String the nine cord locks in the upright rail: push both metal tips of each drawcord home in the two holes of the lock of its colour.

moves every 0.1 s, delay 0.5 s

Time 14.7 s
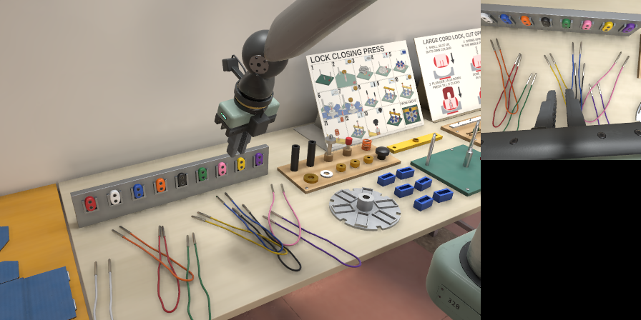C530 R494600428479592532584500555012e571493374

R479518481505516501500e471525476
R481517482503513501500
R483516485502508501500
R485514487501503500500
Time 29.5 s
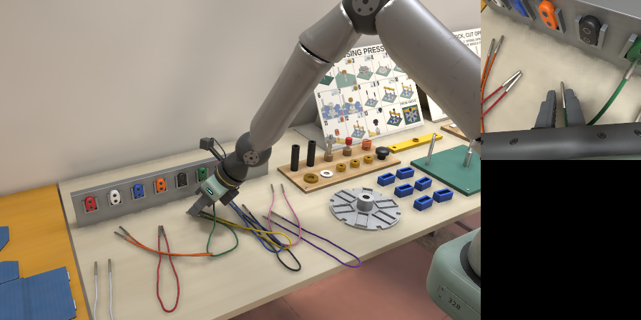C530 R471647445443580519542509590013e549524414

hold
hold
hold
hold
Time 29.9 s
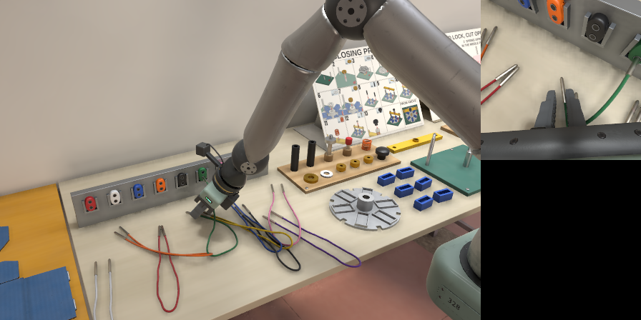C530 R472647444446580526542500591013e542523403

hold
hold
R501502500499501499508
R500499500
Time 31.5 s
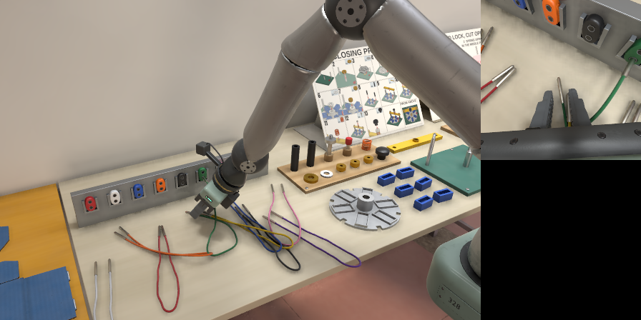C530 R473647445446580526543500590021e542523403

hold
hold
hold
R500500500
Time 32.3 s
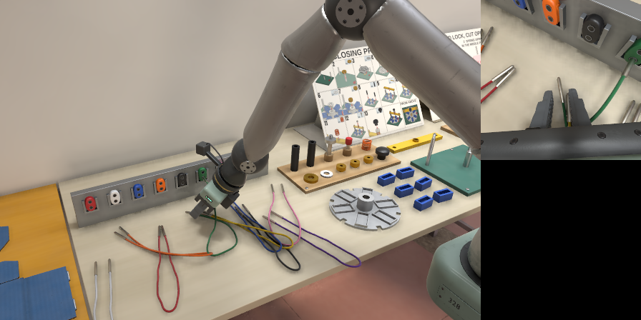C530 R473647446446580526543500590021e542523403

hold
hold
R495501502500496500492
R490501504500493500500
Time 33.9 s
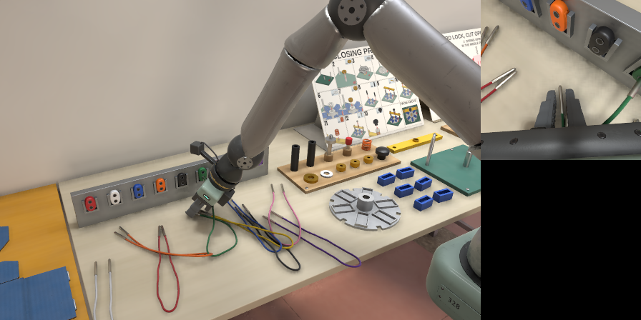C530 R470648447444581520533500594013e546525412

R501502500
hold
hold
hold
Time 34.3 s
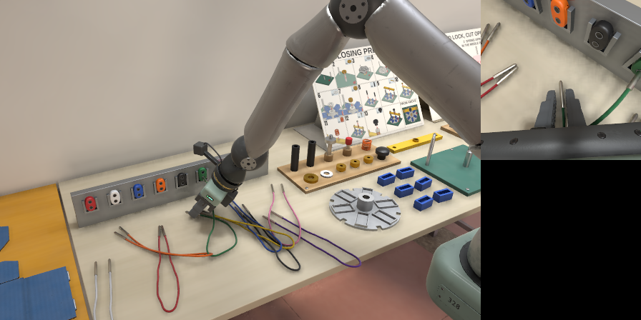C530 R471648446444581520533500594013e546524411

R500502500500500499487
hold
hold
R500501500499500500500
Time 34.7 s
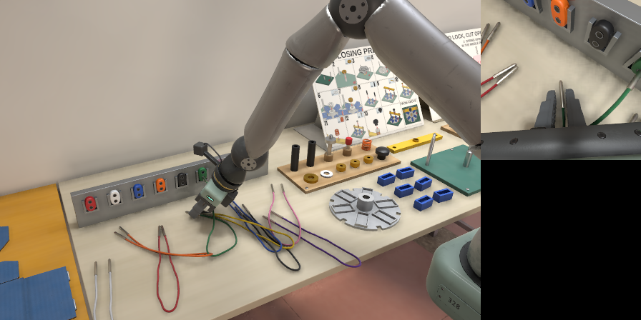C530 R471648446444581520533500594013e546524411

hold
hold
hold
hold
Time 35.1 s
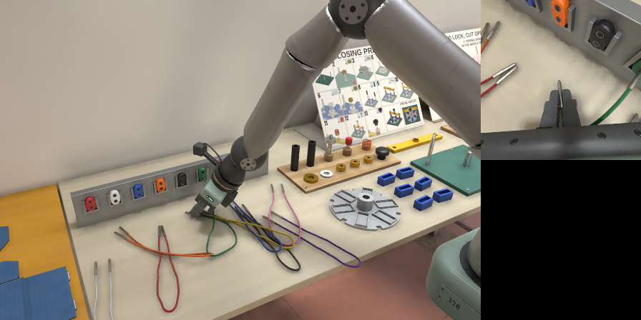C530 R471648446445581520533500594004e546524411

hold
R501494501
R501486501500501500500
R500477501500507500500
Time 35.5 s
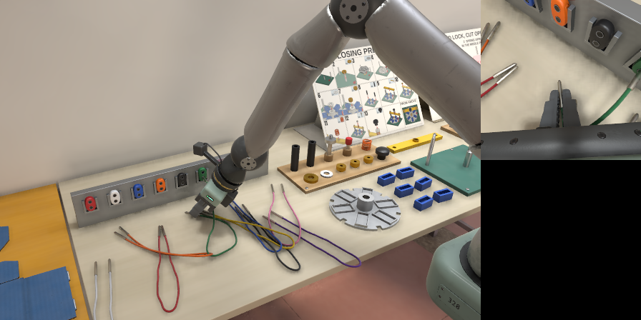C530 R471648446444581519533500594004e546524412

R501472501500513500500
R503470502500519500500
R505470505500523499500
R508471507501524499500
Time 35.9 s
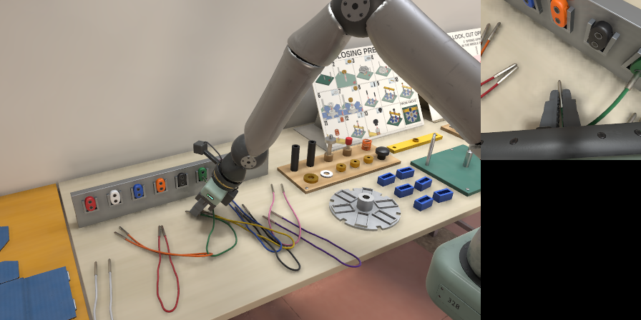C530 R472644447445581520535500594004e548522412

R512474510501524500500
R518486514500524500500
R520499518500523500500
R513510516501518500500
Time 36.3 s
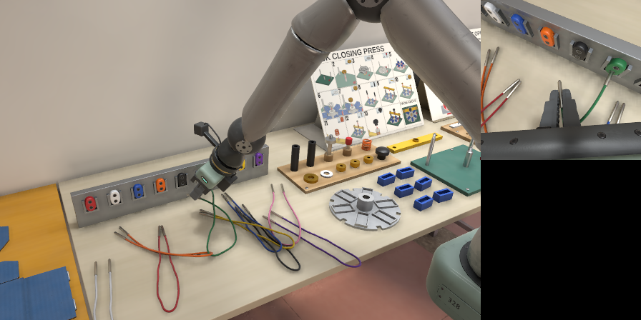C530 R473631448454581535561500579004e547514395

R503514512501513500500
R498512511501507500500
R497508510
R497504507
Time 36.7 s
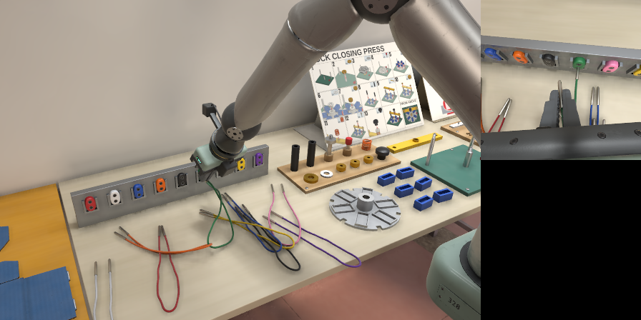C530 R480627453466581548582501557004e543514379

R498501503
hold
hold
hold
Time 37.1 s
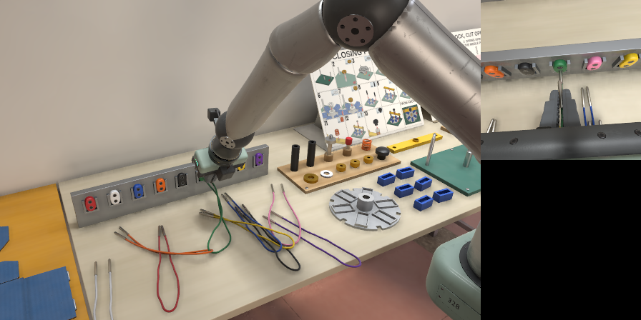C530 R480631458473581552589500546004e536521377

hold
hold
R496500507
R493500513
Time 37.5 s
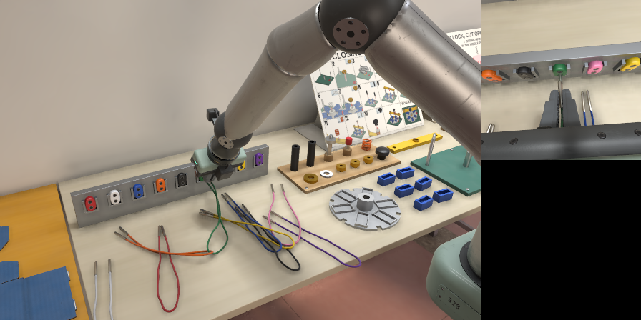C530 R480632459472581552589500546004e536521378

R494501513
R496500509
R496499506
hold
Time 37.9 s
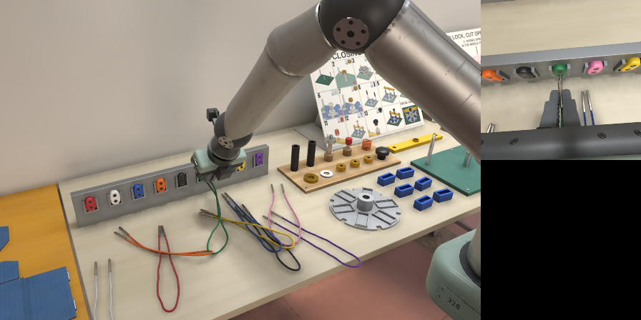C530 R479632461473581552589500546004e536521379

hold
hold
hold
R499499501500500500510
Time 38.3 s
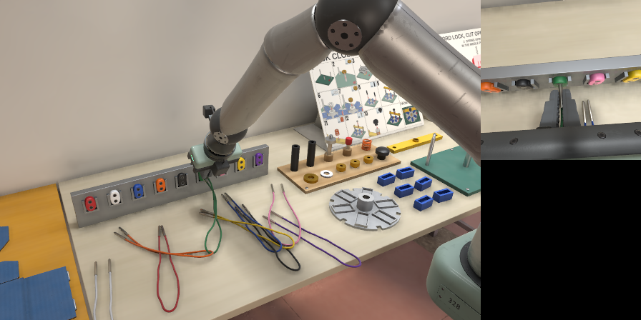C530 R477632464473581552589500546004e536523382

R499499501500500500508
R500501500
R501502497502500501500
R502502495503500502500
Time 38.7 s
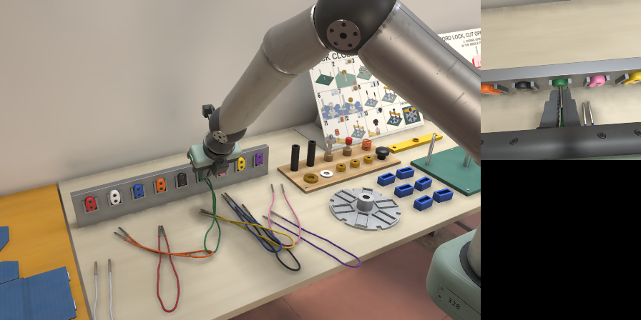C530 R477632464473581552589500546007e536523383

R502501495
R501500498501500501500
hold
hold
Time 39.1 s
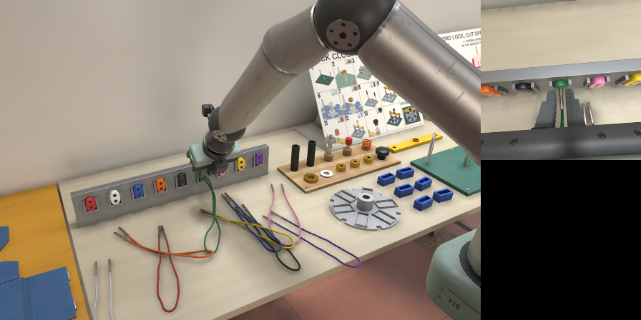C530 R477632464472580553589500546012e535523382

R500500501500500500487
hold
R500500500
hold
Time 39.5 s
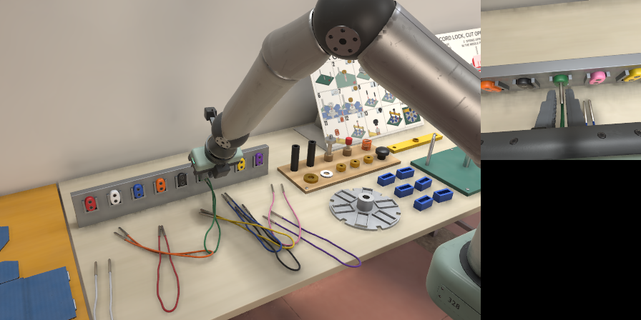C530 R478632463471579554589500546012e535523379

hold
R500500500499500499500
R500499501497500498500
R499499502
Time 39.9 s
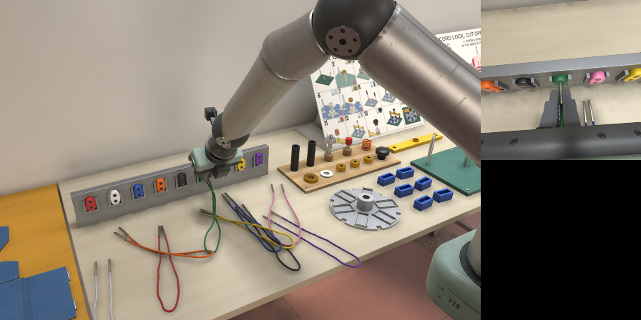C530 R478632463471579554589500546004e535523379

R498499504
R497499506
R496499507
R496499507
R496500507
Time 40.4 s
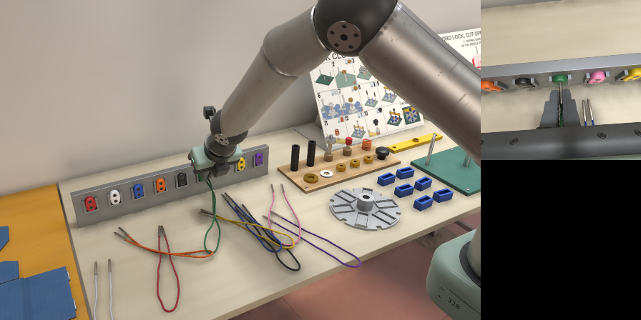C530 R478632463473581552589500546004e536522382

hold
hold
R499499502
R500499500
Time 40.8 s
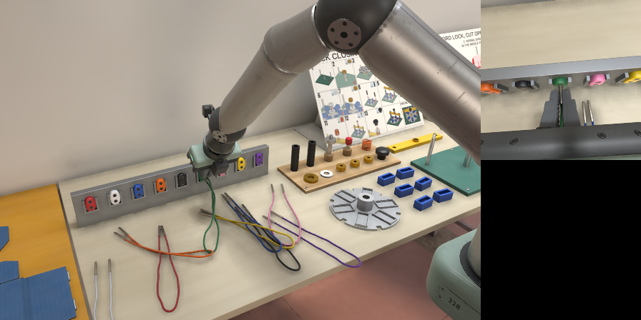C530 R477632465473581552589500546004e536523383

hold
hold
R500499500500500500510
R500499500500500500508
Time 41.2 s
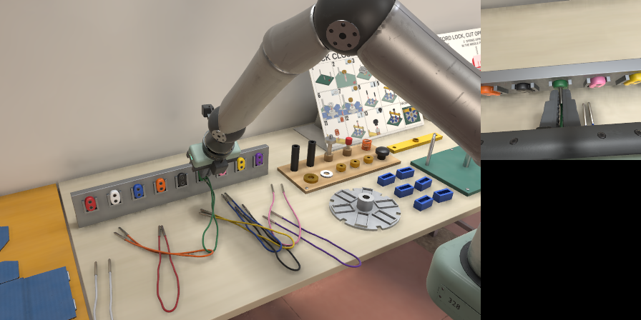C530 R477632465473581552589500546004e536523383

hold
hold
R500498498
R499491496
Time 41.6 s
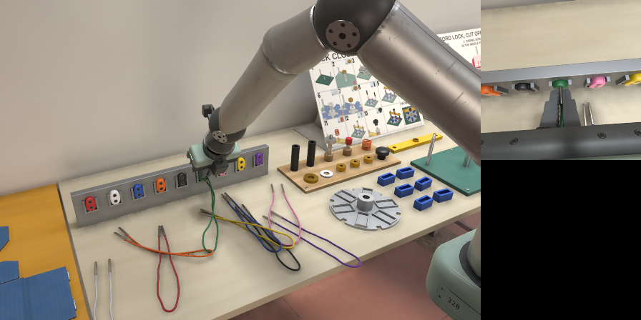C530 R477632465473581552589500546004e536523383

R493486490500497500500
R485484481499494499500
R477486472498492499500
R471491467498490499500
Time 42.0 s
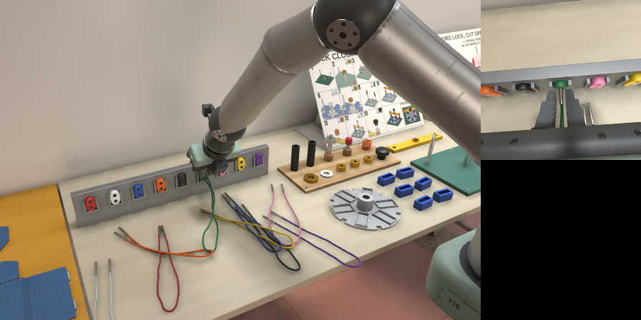C530 R477631464473581552589500546012e536522383

R468495465498489498500
R468499465498490498500
R469502465498490498500
R469504465498490499500
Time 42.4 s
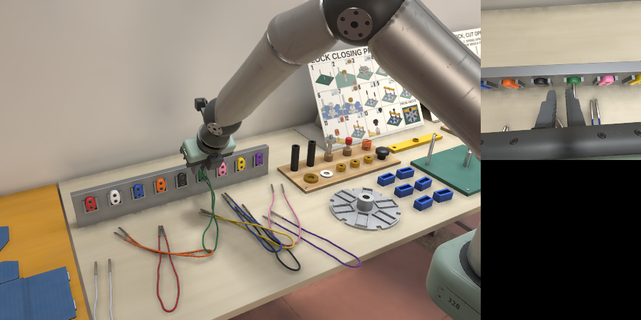C530 R469624455469582548584500555012e539518380

R468505465498489499500
R468507465498489498500
R472509469498491498500
R478509474499493499500
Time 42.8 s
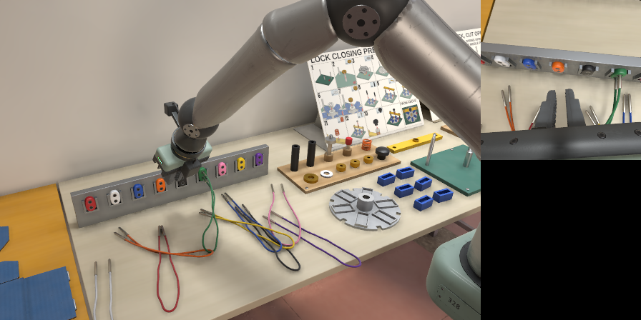C530 R455624439464585540574499567012e537520377

R485507481499496500500
R491504489
R495502495
hold
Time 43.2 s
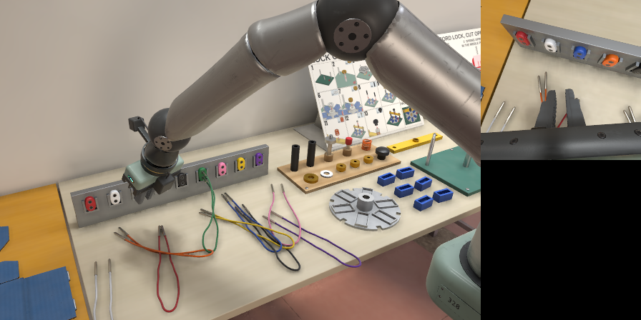C530 R442628425461587532563500577012e533524376

hold
hold
hold
R493507504496499503500
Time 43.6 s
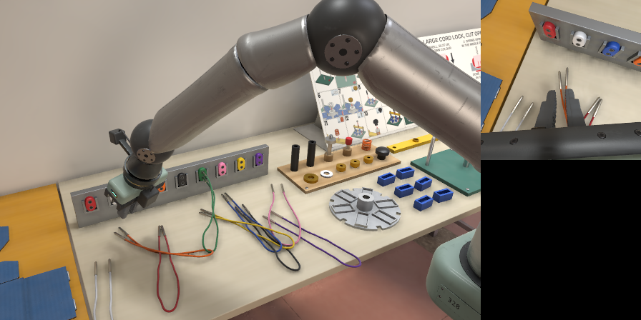C530 R438629420461587531562500579012e531527375

R485515508491499507500
R480526511486499510500
R480532509485499511500
R488529507490500508500
R496521502
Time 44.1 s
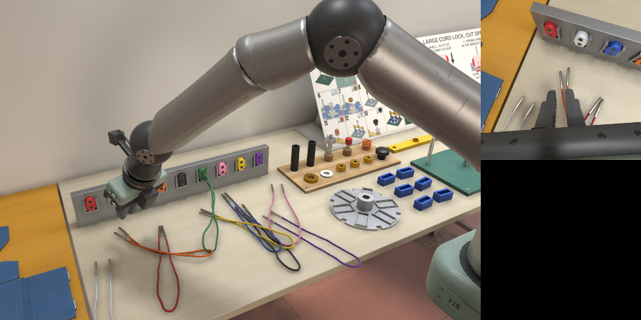C530 R437630421459587528561503579012e531528377

R499514499
R500511500
R500505501
R501503500
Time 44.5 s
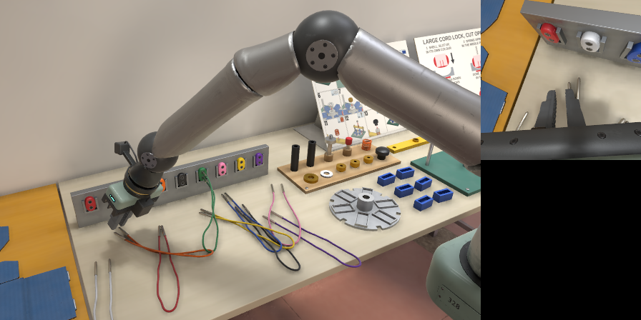C530 R430644425447584512559526577012e530538397

R502503502502500498500
R503504503505500496500
R502504503508500494500
R503505503509500492500
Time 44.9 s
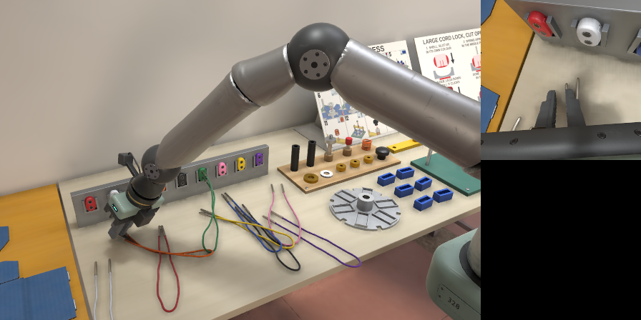C530 R430647425447584512558526577012e529541398

R502505503510500492500
R502505500509500493500
R504503496507500495500
R506500494504500497500
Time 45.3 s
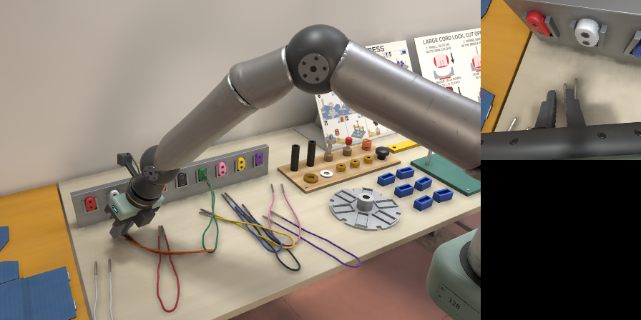C530 R431647426452585520560516579012e527541392

R504500495
R501501499
R500501500
hold
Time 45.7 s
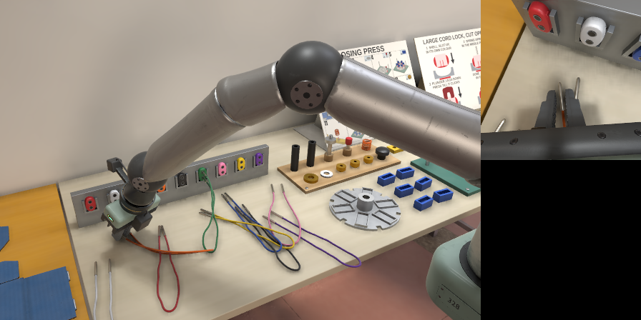C530 R432649425459587529560501580012e523544381

hold
hold
hold
hold
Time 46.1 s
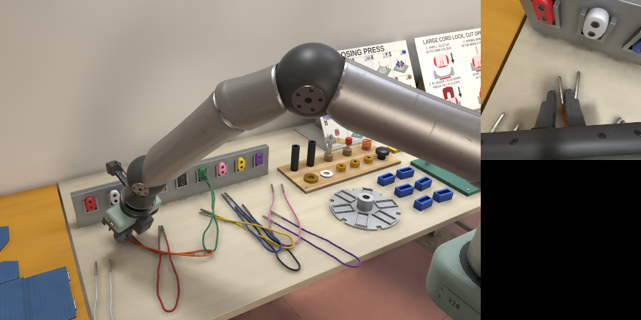C530 R433649425460587530560500580012e523543379

hold
R500501500500500500487
Re501500502
hold
hold
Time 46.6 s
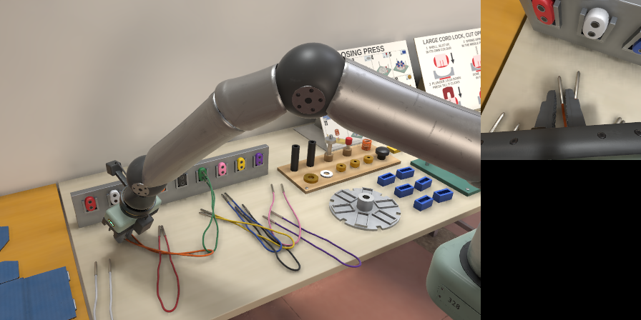C530 R433649425460587530560500580012e523543379

R500500500
R500494500
R501485501500501500500
R507474505500505500500
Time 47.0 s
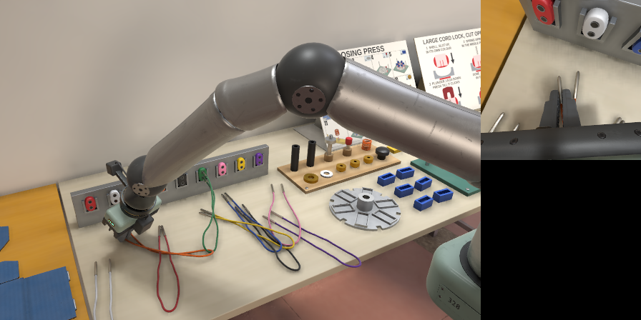C530 R433649425460587530560500580004e523543379

R514469510500510500500
R524473517500514500500
R534482523500517499500
R539491526500519499500
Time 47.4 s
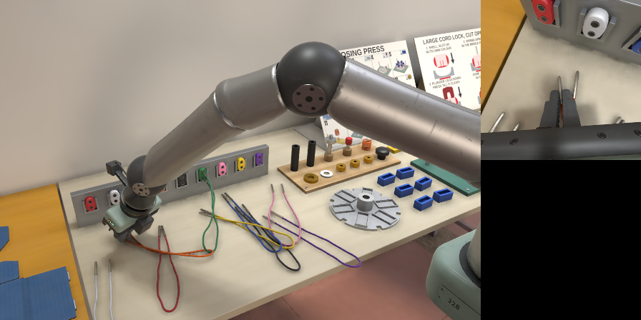C530 R433647425460587530560500580004e524541379

R538498528501519500500
R529503526501515500500
R518505521500510499500
R506505516
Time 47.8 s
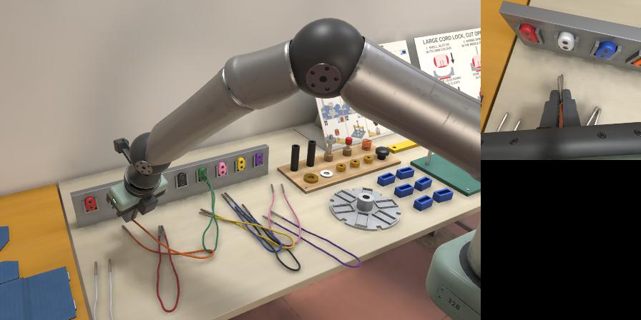C530 R443635432467587537575500566004e529532375

R498503512500501500500
R497501508
R498500503
R498500501
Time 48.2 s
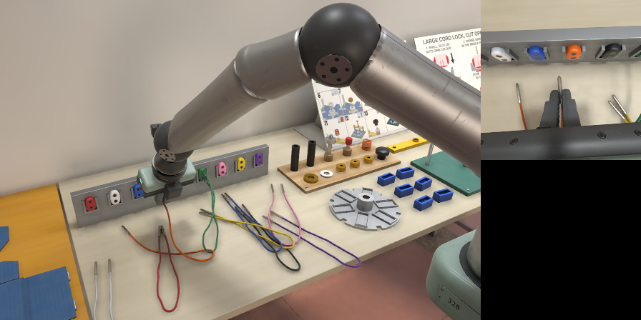C530 R456635443477587544588500547004e529531373

hold
hold
hold
R498500504
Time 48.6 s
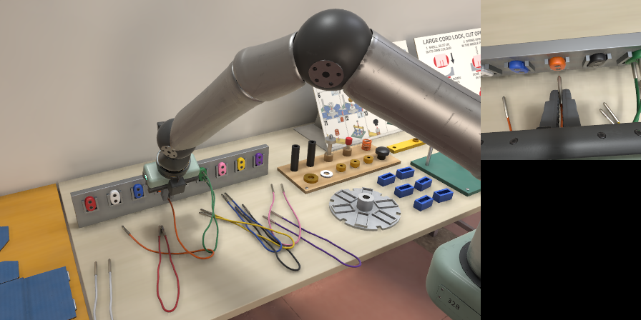C530 R456636446477587544589500546004e528532376

R496500507
R496500508
R496499507
R496499507
